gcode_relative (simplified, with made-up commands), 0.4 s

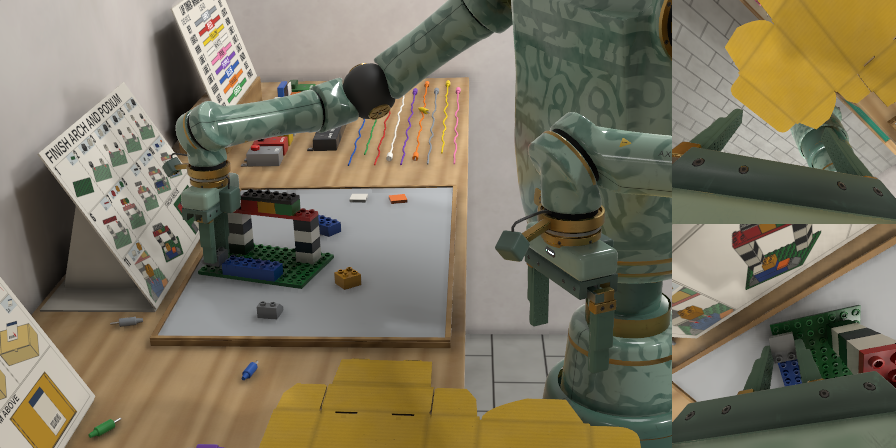R 541 -377 50, 2 0 -100, -71 -71 -1, 31. L 318 320 168, 0 0 -100, -1 -100 0, 110. Base. Camera 905 1207 736, -32 -87 -37, -93 36 -6

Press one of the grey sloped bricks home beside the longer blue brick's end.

T1 G91 G1 X-0.6 Y-0.2 Z-1.9 A0.1 B0.1 C-0.2 S0.0
